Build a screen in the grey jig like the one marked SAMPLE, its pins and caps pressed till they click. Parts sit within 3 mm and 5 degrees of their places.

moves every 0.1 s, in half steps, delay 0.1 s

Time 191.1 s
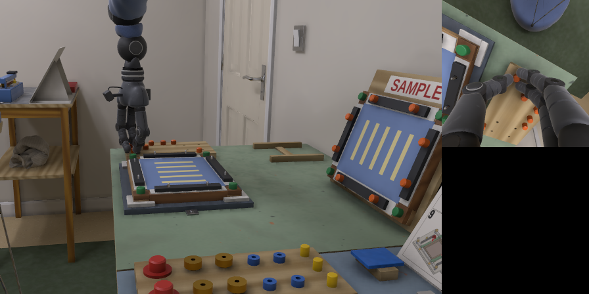C513 R442574562500600500438500578004t500484677i515510679m485510679e467446466

hold
hold
Rt500503499
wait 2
R500486500e493484495
R507468491500496500500
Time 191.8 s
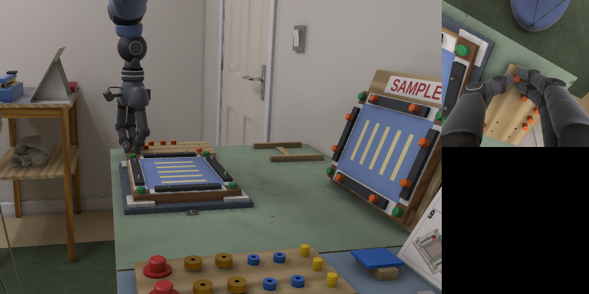C513 R442574562500600500438500578004t500485677i515511678m485511678e467446466

R527464469500490500500
R549472447500484502500
R562476434500480502500
R562480434500478500500e485478423
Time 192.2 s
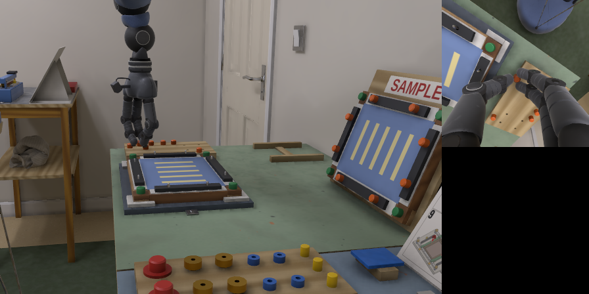C513 R450566554500600500431500572004t500485677i515512678m485511678e465441457

R549490445498482498500
R535500461498488498500
R518504480
R506502495
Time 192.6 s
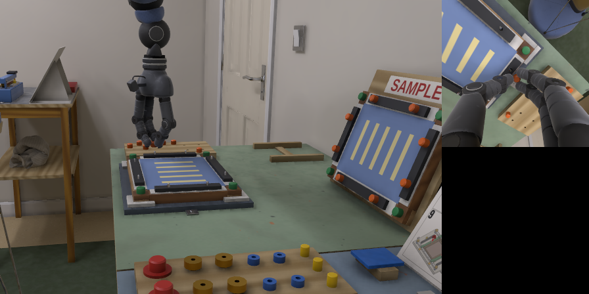C513 R460565543500600500423500564004t500485677i515512678m485511678e462438444

hold
hold
hold
hold
hold
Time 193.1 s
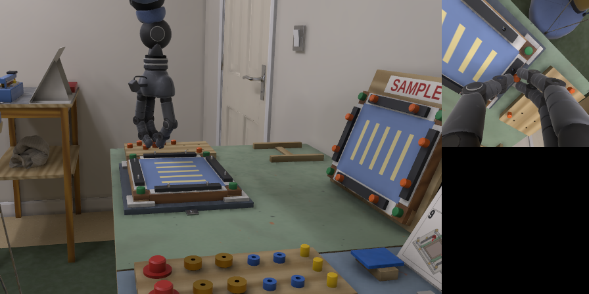C513 R461565542500600500423500564004t500485677i515512678m485511678e462438443

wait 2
R499504488
R500506476
R498506480
R497506494
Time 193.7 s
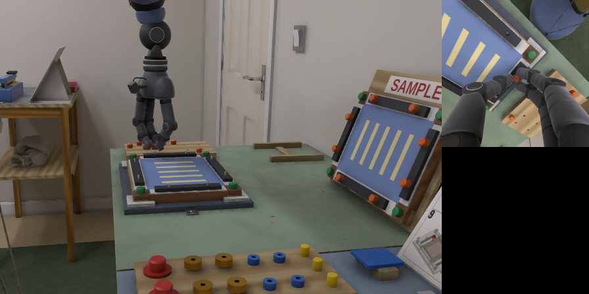C513 R461565539500600500423500564004t500485677i515512678m485511678e462438440

R498508502
R498512504
R498510502
R498508500
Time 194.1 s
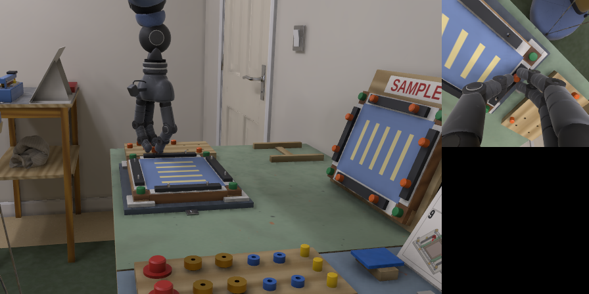C513 R461567539500600500423500564004t500485677i515512678m485511678e463440440

R498506502
hold
R498502502
hold
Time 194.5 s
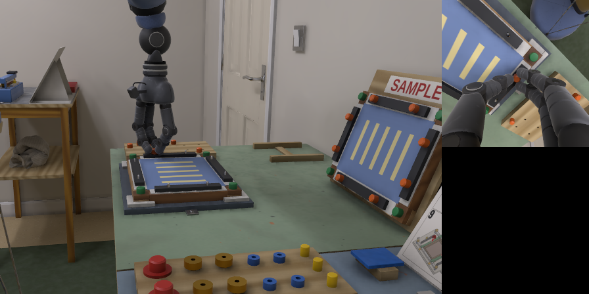C513 R461568539500600500423500564004t500485677i515511678m485511678e463441440

hold
R498502502
hold
R498504502
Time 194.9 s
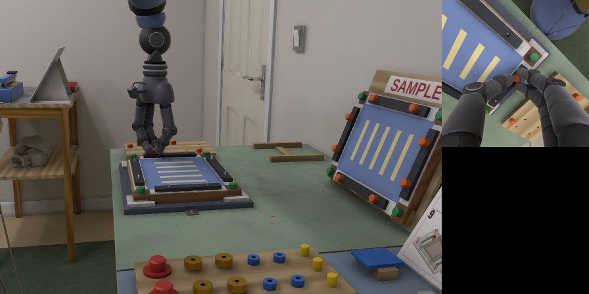C513 R461568539500600500423500564004t500485677i515511678m485511678e463441440

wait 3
Rt500502500
Rt500499500i500499500m500499500
Rt500498500i500502500m500502500
Rt500497500i500503500m500503500
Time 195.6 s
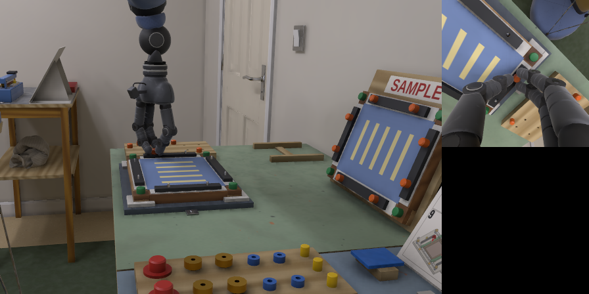C513 R461568539500600500423500564004t500485677i515511678m485511678e463441440

Rt500496500i500505500m500505500
Rt500494500i500509500m500509500
Rt500496500i500509500m500507500
Ri500508500
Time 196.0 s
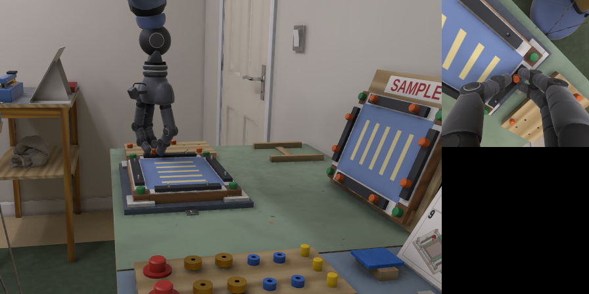C513 R461568539500600500423500564013t500480677i515516678m485516678e463441440

Ri500505500
Ri500501500
Ri500498500
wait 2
R498486502
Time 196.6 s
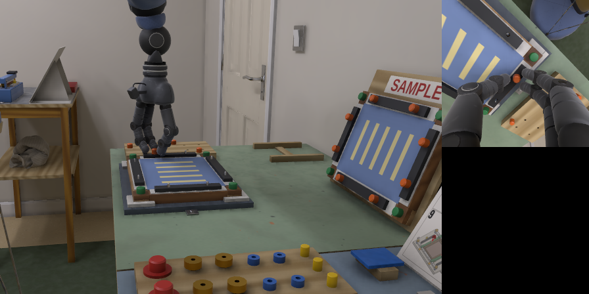C513 R461568539500600500423500564020t500478677i515521678m485520678e463441440

R496474504e492480497
R487476511e493478507
R476490518e497488516
R472500523
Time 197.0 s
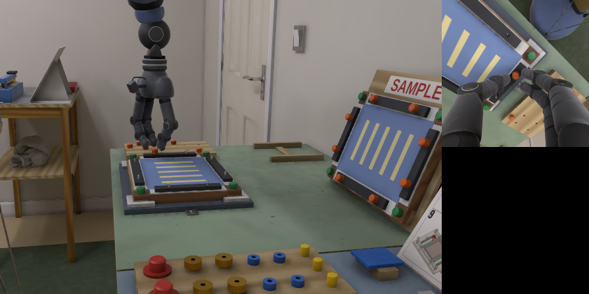C513 R460564540501600500423500564020t500478677i515521678m485520678e462438440

R476504520
R485512511
R494520503
R500522498
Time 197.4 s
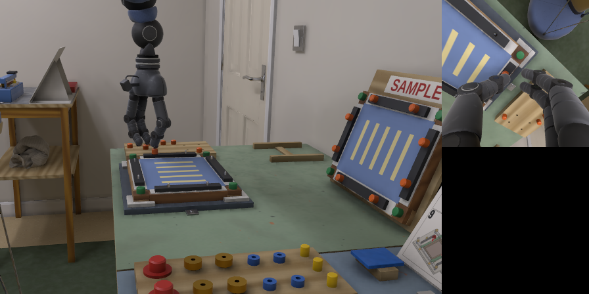C513 R455565543501600500423501564020t500479677i515521678m485520678e462438445

R500524498
R500526500t500497501
Rt500496502
Rt500495503
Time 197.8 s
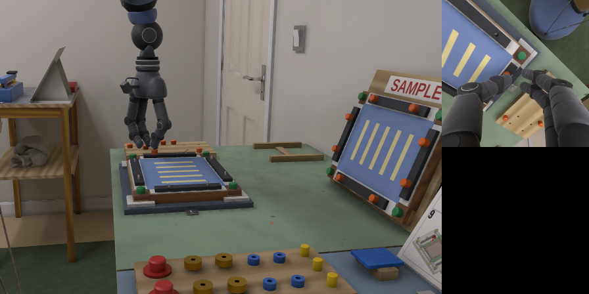C513 R456566543502600499423502564017t500482674i515521678m485520678e463438445

R496524502502498504500t500494504
Rt500493505
Rt500492505
R498520502t500492505
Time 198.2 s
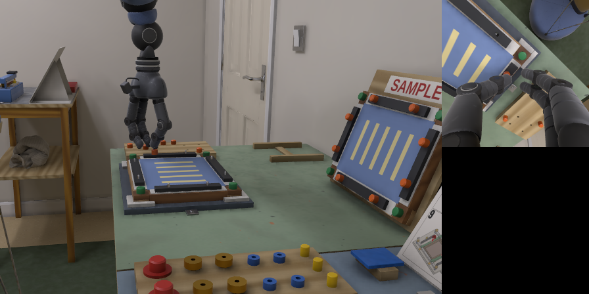C513 R456566543502600499423502563017t500482674i515521678m485520678e463438446

R503504506t500491505
R513488515t500490505
R535486533t500491504e499492514
R555490551t500499500
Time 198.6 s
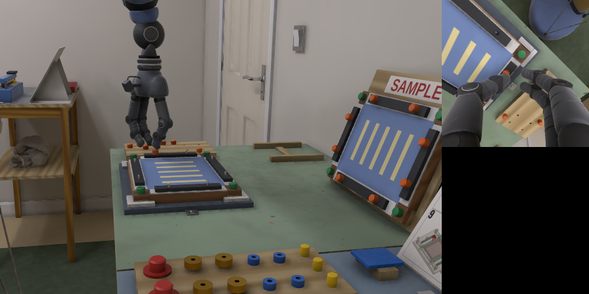C513 R457564544501600499423501563023t500475678i515521678m485520678e462438446

R564500562t500504498
R566508564t500506497
R568510564
R568508564e506510564
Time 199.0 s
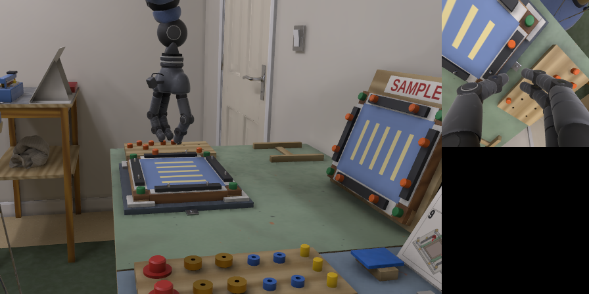C513 R471564556499600500423500563022t500476678i515521678m485520678e464439456

R566508562e504508564
R560510559e504514562
R546516546e504518548
R533518531e503516534
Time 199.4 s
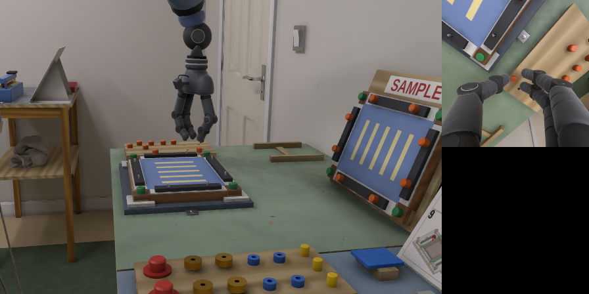C513 R485565569499600500423500563020t500478677i515521678m485520678e465442470

R518512516
hold
hold
hold
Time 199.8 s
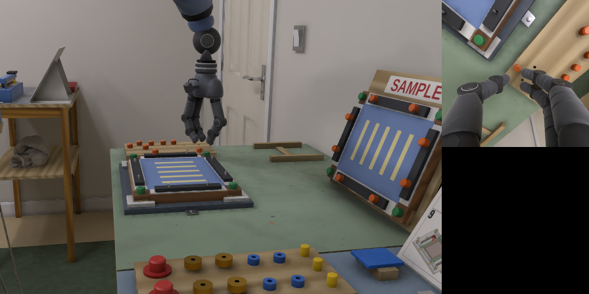C513 R490568573500600500423500563020t500478677i515521678m485520678e465444475

hold
hold
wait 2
R489504489
R480508480500502500500
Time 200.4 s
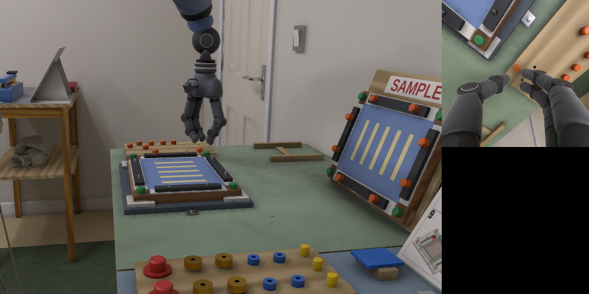C513 R490568573500600500423500563020t500478677i515521678m485520678e465444474

R484510483
R493512495
R498514500
R498516502
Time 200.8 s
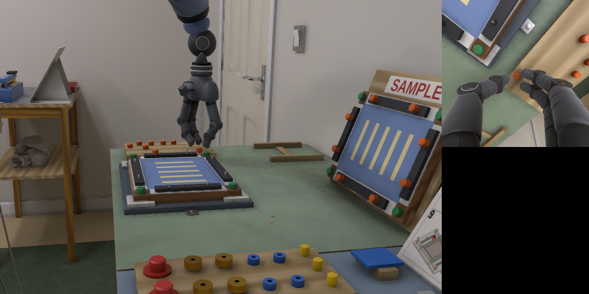C513 R487570570500600500423500564020t500478677i515521678m485520678e466445471

R498516502
R498516502
R498512500
R498508500
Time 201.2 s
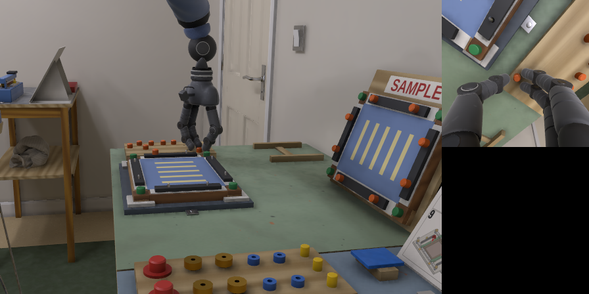C513 R487573570500600500423500564020t500478677i515521678m485520678e467447472

hold
R498502502
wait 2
Rt500504500i500497500m500496500
Rt500505500i500496500m500495500
Rt500505500
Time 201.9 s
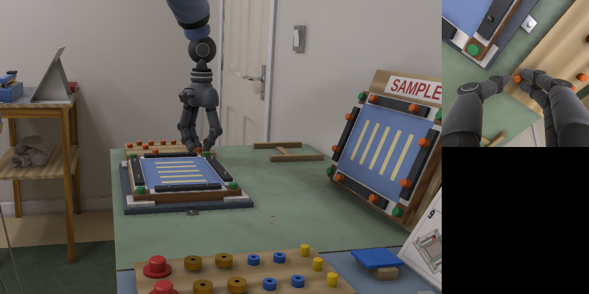C513 R487574570500600500423500564019t500479677i515520678m485520678e467447472

Rt500505500i500496500m500495500
Rt500505500i500496500m500495500
Rt500505500i500496500m500495500
Rt500501500i500496500m500495500
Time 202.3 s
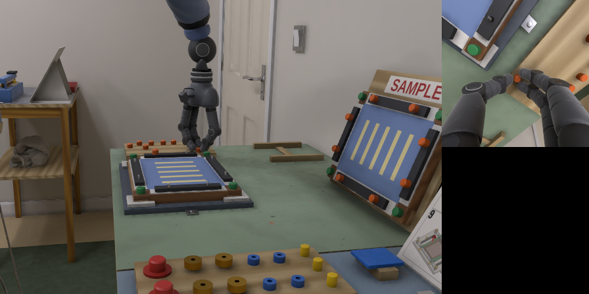C513 R487574570500600500423500564007t500485677i515515678m485514678e467447472

Ri500496501m500500499
Rt500500499i500496500m500501499
Rt500503499i500500499m500499500
Rt500506498i500499499m500496500
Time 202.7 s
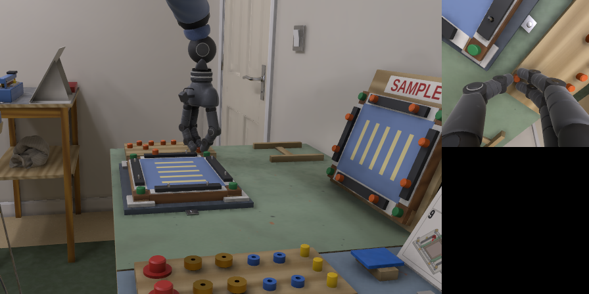C513 R487574570500600500423500564005t500485677i515512679m485512678e467447472

Rt500505498
hold
Ri500498499
Rt500504499
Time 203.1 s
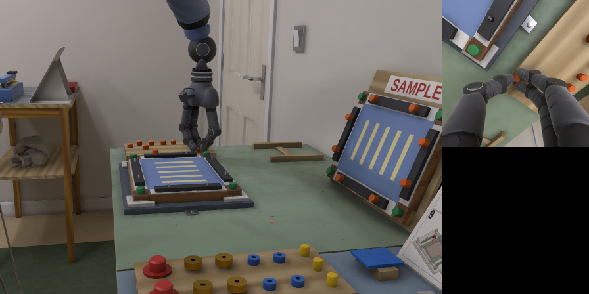C513 R487574570500600500423500564003t500486677i515513678m485511678e467447472

Ri500497499m500498499
hold
R498500500
R496486498
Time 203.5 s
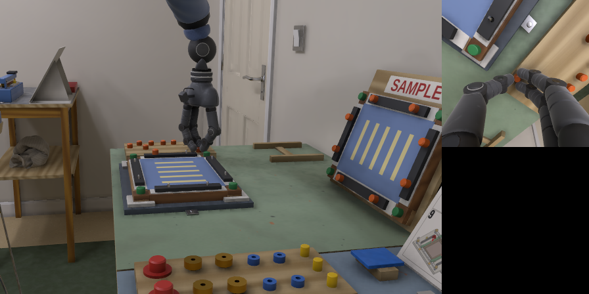C513 R487574570500600500423500564003t500486677i515512678m485511678e467447472

R495470490
R487464467e493472463
R476470440e490470439
R471476424e489472425
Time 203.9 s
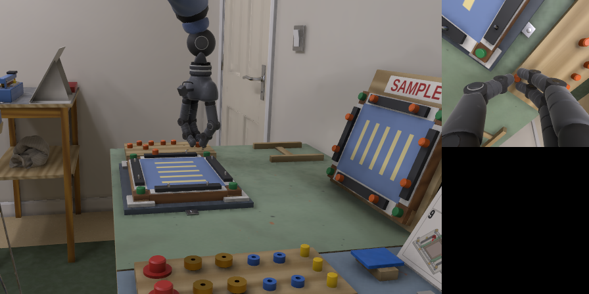C513 R486568567500600500423500564003t500486677i515512678m485511678e466444467

R473480420
R476490436
R482500455t500503499i500498499m500497498
R490502479
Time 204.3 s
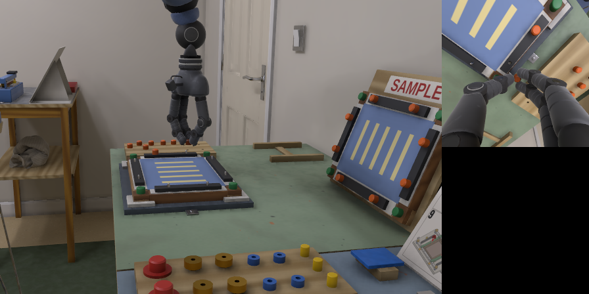C513 R481564551501600501423500564003t500486677i515512678m485511678e464439451

hold
hold
R498502502498498500500
hold
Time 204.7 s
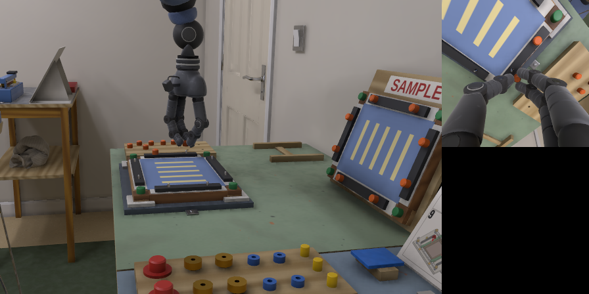C513 R480564548500600500423500564003t500486677i515512678m485511677e463439449

R498500502500500500500
hold
hold
hold
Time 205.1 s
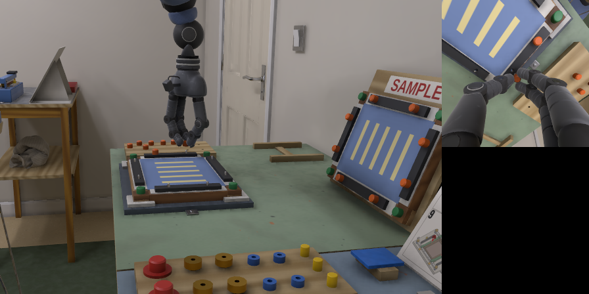C513 R480564548500600500423500563003t500486677i515512678m485511677e463439449

hold
hold
R498502500
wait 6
R501502488
R502504476
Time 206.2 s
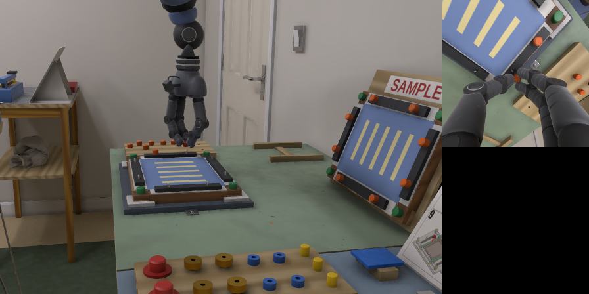C513 R480564548500600500423500563003t500486677i515512678m485511677e463439449

R502504480
R499506494
R498508502
R496510502
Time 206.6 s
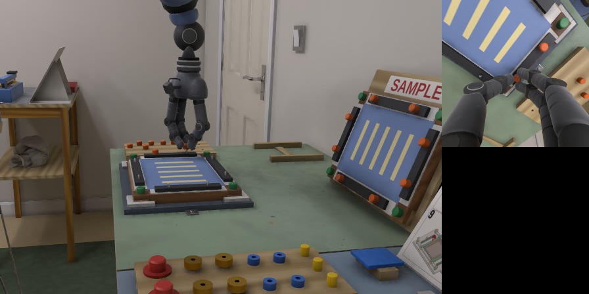C513 R481565544500600500423500563003t500486677i515512678m485511677e463440445

R498510500
R498510500
R498508502
hold
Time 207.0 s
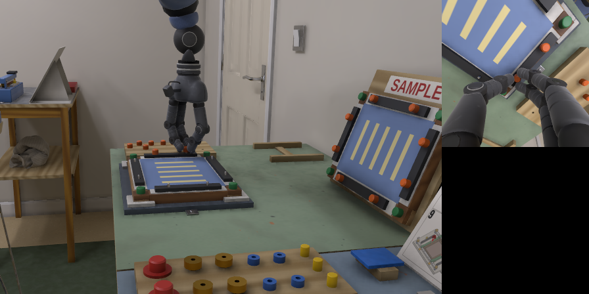C513 R481567544500600500423500563003t500486677i515512678m485511677e464441445

hold
hold
Rt500501500i500499500m500499500
Rt500499500i500499500m500499500
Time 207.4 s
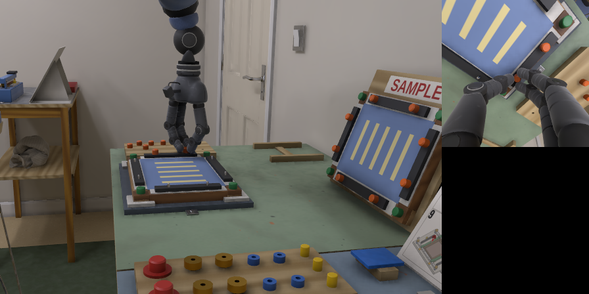C513 R481568544500600500423500563003t500486677i515512678m485511677e464441445

Rt500499500i500502500m500502500
Rt500497500i500503500m500503500
Rt500496500i500505500m500504500
Rt500493500i500508500m500508500
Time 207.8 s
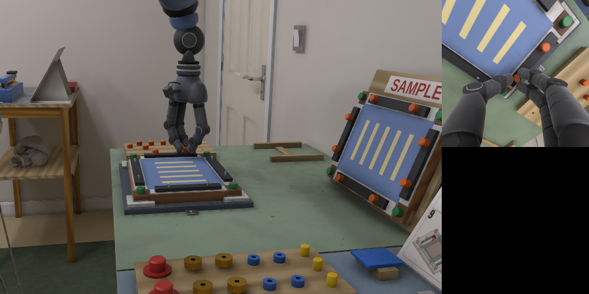C513 R481568544500600500423500563007t500484677i515514678m485513678e464441445

Rt500495499i500506500m500507500
Ri500503500
hold
hold
hold
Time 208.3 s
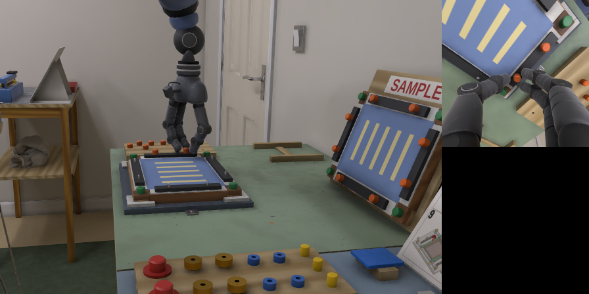C513 R481568544500600500423500563020t500478676i515521678m485520678e464441445

hold
R498488502
R496476504e492480501
R485478511e493478509
R476490520e499490514
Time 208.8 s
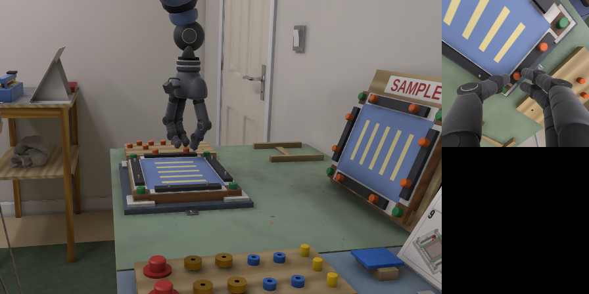C513 R480564544500600500423500563020t500478676i515521678m485520678e463439445

R472498525
R476504520
R485512511
R494520503
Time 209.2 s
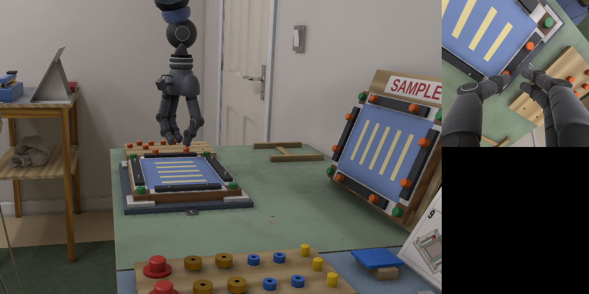C513 R475564548500600500423500563020t500478676i515521678m485520678e463438449

R502520500
R502522498
R500522500t500497502
R498522500
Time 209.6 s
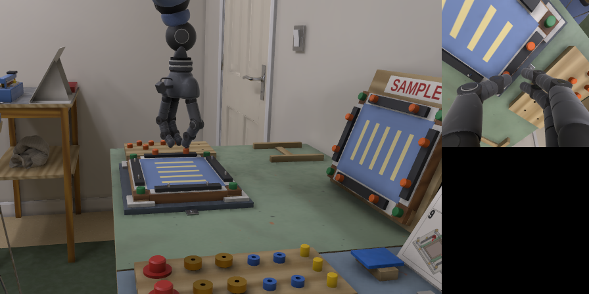C513 R476566548501600499423501564017t500481674i515521678m485520678e464439449

Rt500495504
Rt500494504
Rt500493504
Rt500492505
R496518502t500491505
R491502509t500490505
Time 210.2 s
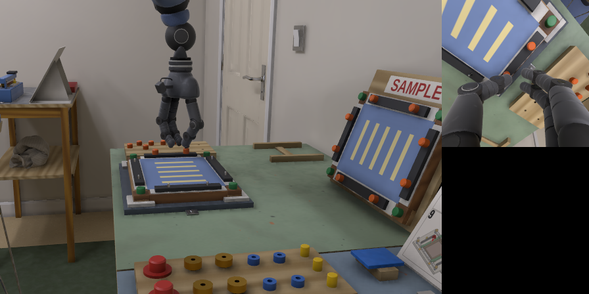C513 R476566548502600499423502564016t500482675i515521678m485520678e464439450

R484486518t500490504
R466486541t500492503e498492524
R446492563t500500499e501494552
R434504574t500505498e504502568
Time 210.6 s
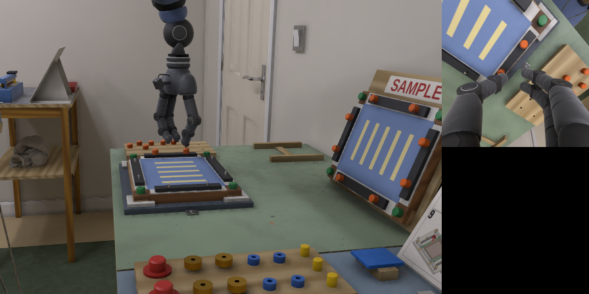C513 R472563552500600500423500564026t500472679i515521678m485520678e463438453

R435510576e507508572
R436512574t500504498e505512572
R438514570t500502499e502512570
R453518555
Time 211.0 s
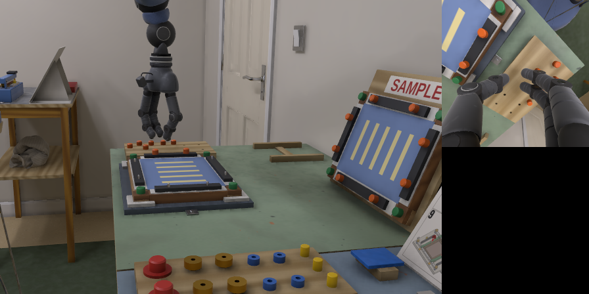C513 R459564568500600500423500563021t500477677i515521678m485520678e464439469

R465518539
R482512520
hold
hold
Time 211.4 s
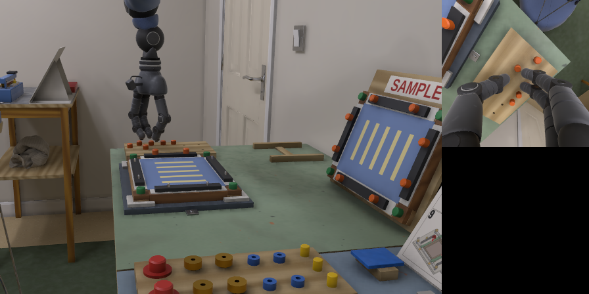C513 R451568577500600499423501564020t500478677i515521678m485520678e464441478

R498502500
hold
hold
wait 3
R489508489
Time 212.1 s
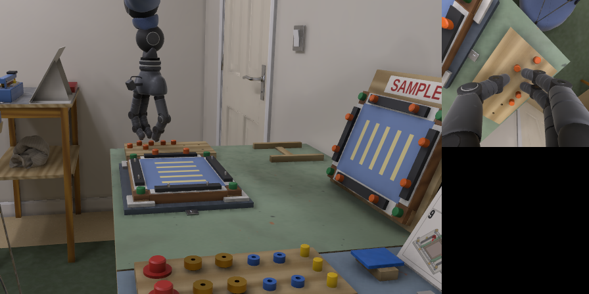C513 R451568577500600500423500563020t500478677i515521678m485520678e464442478

R482514480
R487514485
R494512497
R498514502
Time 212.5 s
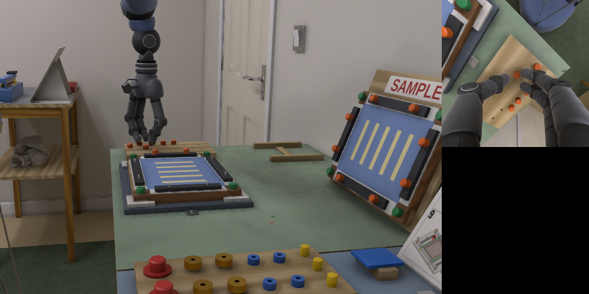C513 R449570574500600500423500563020t500478677i515521678m485520678e465443476

R498516502
R498516500
R498514500
R498512502
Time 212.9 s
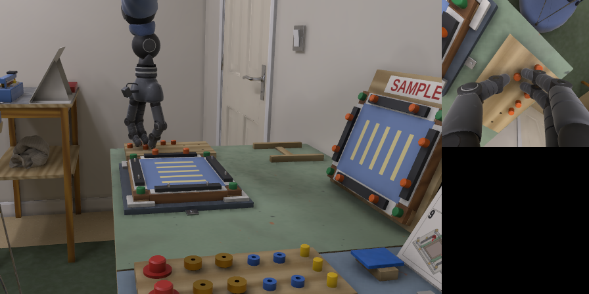C513 R449572574500600500423500563020t500478677i515521678m485520678e466445476

R498510502
hold
hold
Rt500505500i500495500m500496500
hold
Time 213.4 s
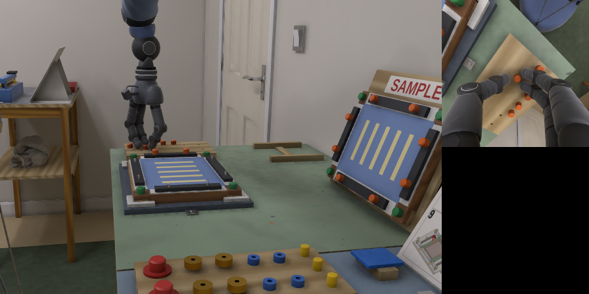C513 R449574574500600500423500563020t500478676i515521678m485520678e466446477

Rm500496500
Rt500501500i500495500m500496500
Rt500499500i500495500m500496500
Ri500495500m500496500
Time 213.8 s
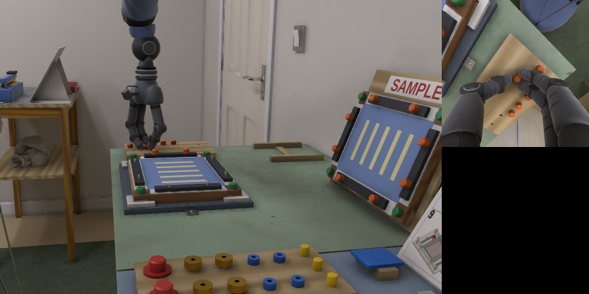C513 R449574574500600500423501564012t500482677i515515678m485516678e466446477

Ri500495500m500495500
Ri500495500
Ri500496500m500495500
Rt500501500i500499500m500499500
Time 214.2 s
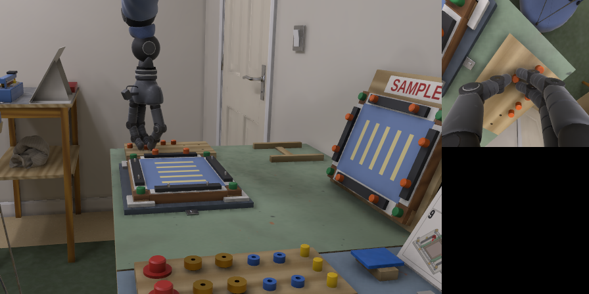C513 R449574574500600500423500563007t500481676i515509678m485511678e466446477

Rt500503499i500499499m500499499
hold
Rt500504499i500498499
Rm500499500
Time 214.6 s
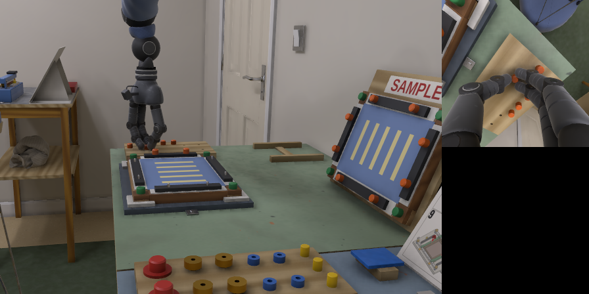C513 R449574574500600500423500563005t500481676i515508678m485509677e466446477

Ri500499500
Rt500502500m500498500
hold
R498494500
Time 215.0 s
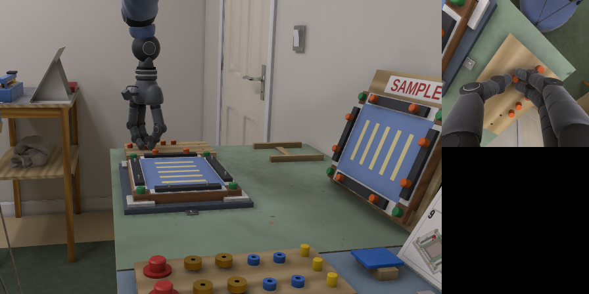C513 R449574574500600500423500563004t500482676i515508678m485510678e466446477

R498474498i500498499e493476489
R500460478
R501460444
R502470415
